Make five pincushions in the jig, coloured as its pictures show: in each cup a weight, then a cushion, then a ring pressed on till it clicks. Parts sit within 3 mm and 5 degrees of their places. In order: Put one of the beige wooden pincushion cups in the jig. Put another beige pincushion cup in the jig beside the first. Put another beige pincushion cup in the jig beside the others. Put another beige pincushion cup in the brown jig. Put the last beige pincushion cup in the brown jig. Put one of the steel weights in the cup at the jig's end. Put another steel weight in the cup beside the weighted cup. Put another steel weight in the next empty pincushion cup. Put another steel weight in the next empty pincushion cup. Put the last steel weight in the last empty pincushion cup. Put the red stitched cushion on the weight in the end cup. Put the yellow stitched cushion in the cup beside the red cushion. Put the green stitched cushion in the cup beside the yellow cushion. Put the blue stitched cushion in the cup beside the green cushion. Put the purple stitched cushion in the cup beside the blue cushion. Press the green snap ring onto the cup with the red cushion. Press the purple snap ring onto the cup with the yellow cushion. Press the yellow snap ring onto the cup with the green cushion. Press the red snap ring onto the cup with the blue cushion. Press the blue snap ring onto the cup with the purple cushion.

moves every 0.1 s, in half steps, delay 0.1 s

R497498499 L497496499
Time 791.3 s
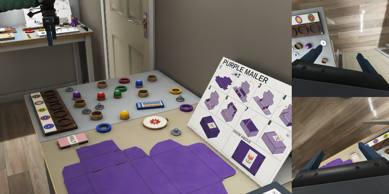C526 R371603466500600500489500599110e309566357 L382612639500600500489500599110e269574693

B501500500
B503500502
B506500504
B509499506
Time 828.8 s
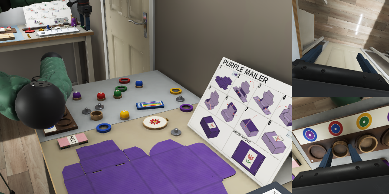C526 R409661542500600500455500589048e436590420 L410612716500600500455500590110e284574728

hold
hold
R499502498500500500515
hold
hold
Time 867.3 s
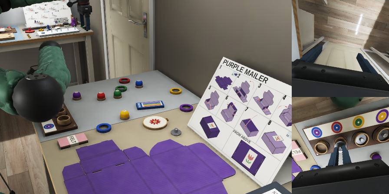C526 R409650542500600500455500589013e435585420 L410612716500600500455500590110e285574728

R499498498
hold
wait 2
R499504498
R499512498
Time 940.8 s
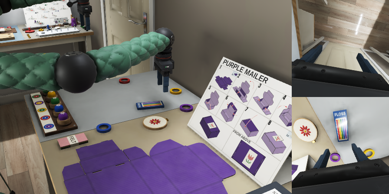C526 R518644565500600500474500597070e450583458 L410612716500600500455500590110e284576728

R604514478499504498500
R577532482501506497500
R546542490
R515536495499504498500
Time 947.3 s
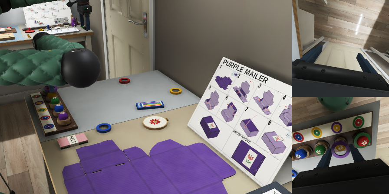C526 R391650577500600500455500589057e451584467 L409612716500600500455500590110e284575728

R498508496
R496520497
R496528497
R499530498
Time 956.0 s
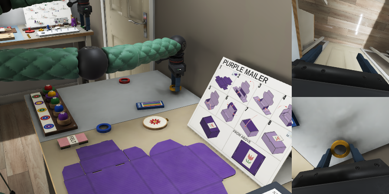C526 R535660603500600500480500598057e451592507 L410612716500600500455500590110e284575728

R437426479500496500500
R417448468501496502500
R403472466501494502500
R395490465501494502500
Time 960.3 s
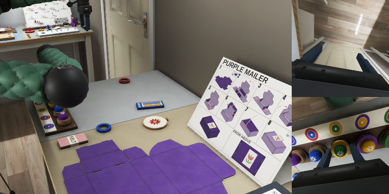C526 R400659560500600500455500589057e446588444 L409612716500600500455500590110e285575728

R499524498
R499526498
R499522498
R499508498
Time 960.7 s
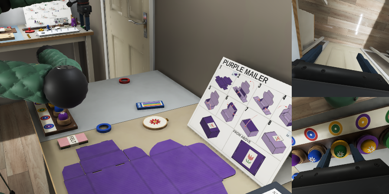C526 R400660560501600500455500589058e446589444 L409612716500600500455500590110e285575728

R498494496
R498488496
R498484496
R496486497
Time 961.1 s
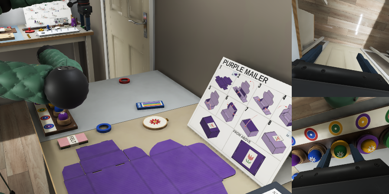C526 R400659560500600500455500589057e446589444 L410612716500600500455500590110e285575728

hold
hold
hold
hold
hold
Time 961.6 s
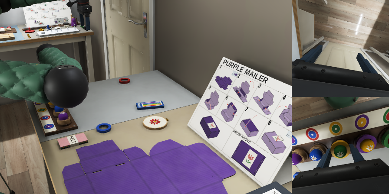C526 R400658560500600500455500589057e446588444 L409612716500600500455500590110e285575728

R499506498
R499512498500500500513
R499510498
hold
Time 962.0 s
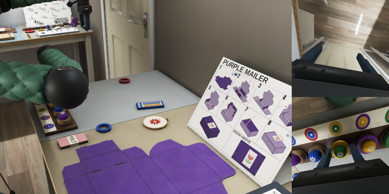C526 R400660560500600500455500589060e446589444 L409612716500600500455500590110e284575728

hold
R499496498
R499482498
R502462499
R511442510
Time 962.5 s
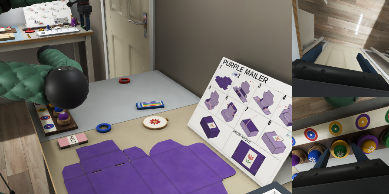C526 R400659560500600500455500589070e446589444 L409612716500600500455500590110e284575728

R523432527e506462522
R544442552e511468543
R563460570e515482555
R574480583e518496562
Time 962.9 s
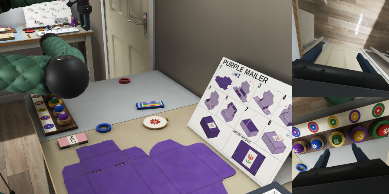C526 R405647566500600500455500589070e447582448 L409612716500600500455500590110e284575728

R577490585e517500569
R577498585e515502575
R577498585
R575496584
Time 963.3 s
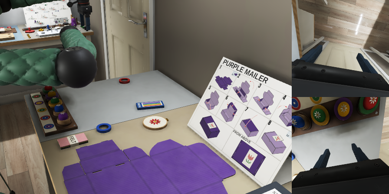C526 R421645584500600500455500589070e450580462 L410612716500600500455500590110e285575728

R577496585
R577498585
R578498587e505506591
R575500586e502502590
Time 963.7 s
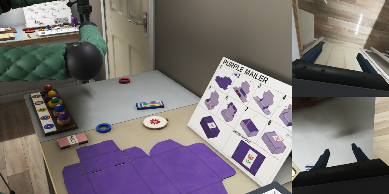C526 R438644602500600499455500589070e452581477 L409612716500600500455500590110e284575728

R578498587
R577498585
R577500585
R576506584
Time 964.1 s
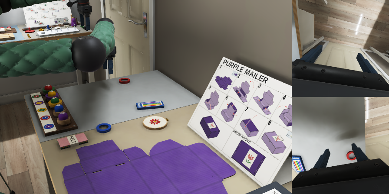C526 R454644621499600499455500589070e452581494 L409612716500600500455500590110e284575728

R572514579
R554530559
R531542534
R514538511
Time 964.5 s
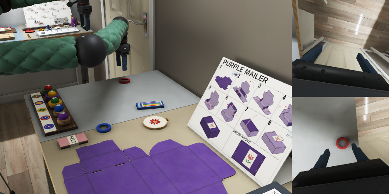C526 R468648637499600499455500589070e450584511 L410612716500600500455500590110e284575728

R505526502
R501510497
hold
hold
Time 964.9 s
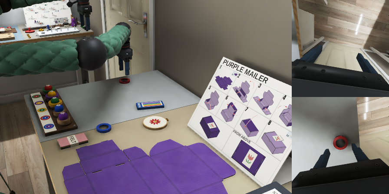C526 R470654639500600500455500589070e450587514 L410612716500600500455500590110e284575728

R499498498
hold
R499498498
hold
hold
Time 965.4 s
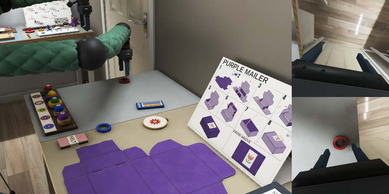C526 R470654639500600500455500589070e450588514 L409612716500600500455500590110e284575728

R496510497
R496526495
R496540495
R498542496
R498538496
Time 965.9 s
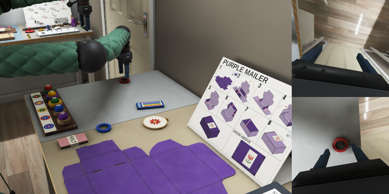C526 R470659639500600500455500589070e450590514 L409612716500600500455500590110e284575728

R499526498
R499514498
R499506498
hold
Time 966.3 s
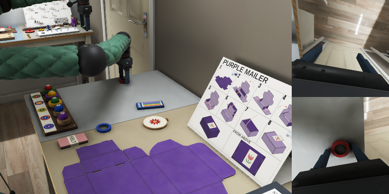C526 R470666639500600500455500589070e450594514 L410612716500600500455500590110e284575728

hold
R498498496500500500460
R498498496500500500460
R499496498500500500460
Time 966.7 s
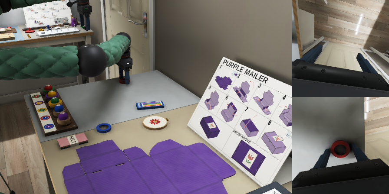C526 R470667639500600500455500589066e450594514 L409612716500600500455500590110e284575728

R499496498500500500490
R499494498500500500490
R498480496500500500490
R498462496
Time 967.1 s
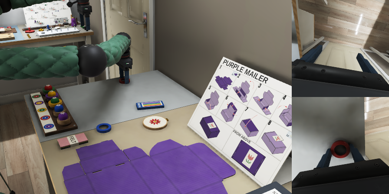C526 R470666639500600500455500589057e449594514 L409612716500600500455500590110e284575728

R494438492e499472503
R487424482
R476416458
R462426436
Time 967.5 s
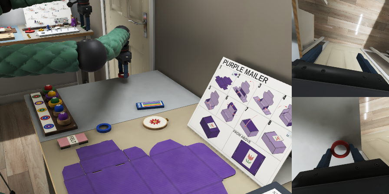C526 R469655637500600500455500589057e450587512 L409612716500600500455500590110e284575728

R450450417
R441474406
R438492401
R438498401
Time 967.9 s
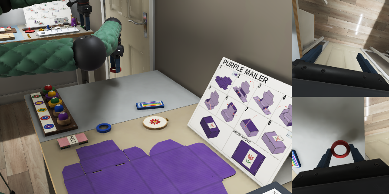C526 R459645622501600500455500589057e452582495 L409612716500600500455500590110e284575728

R436500400
R437500402e497502418
R436498400
R437498397
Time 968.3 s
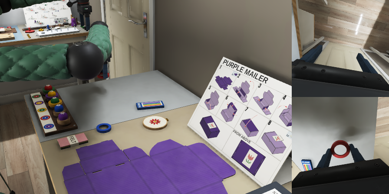C526 R446645602501600500455500589057e452581475 L409612716500600500455500589110e284575728

R437500397
R438500401
R437500402e483506420
R437498402e479500417
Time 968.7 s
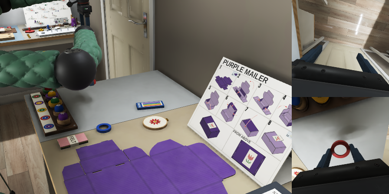C526 R435645583501600500455500589057e449582456 L409612716500600500455500590110e284575728

R438498401e476504414
R438500399e471508414
R438500399e468510411
R440502404e466512417
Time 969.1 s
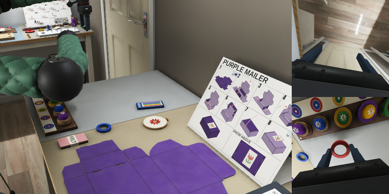C526 R420645560501600500455500589057e443581436 L409612716500600500455500590110e284575728

R450510422e470512435
R461520441e477514451
R479520468
R491514486
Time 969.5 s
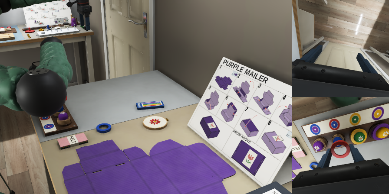C526 R410648544500600500455500589057e436583421 L409612716500600500455500589110e284575728

R496512495
hold
R499498498
R498498496
